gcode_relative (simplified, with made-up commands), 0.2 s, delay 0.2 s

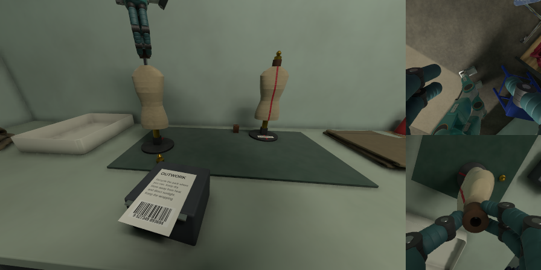R 584 -325 1120, -2 -1 -100, -87 50 2, 17, tips 0 -17 145, 12 16 146, -12 17 146. L 245 500 1061, -1 0 -100, 91 -42 -1, 73, tips 0 46 145, 12 -44 147, -12 -44 147. Base. Head -52 24. Camera 165 -72 1055, 57 -72 -40, -78 -62 0

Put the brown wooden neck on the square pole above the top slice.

T1 G91 G1 X0.0 Y-0.1 Z-0.8 A0.0 B0.0 C0.0 S2.1
T2 G91 G1 X0.0 Y0.0 Z0.0 A0.0 B0.0 C0.0 S72.7
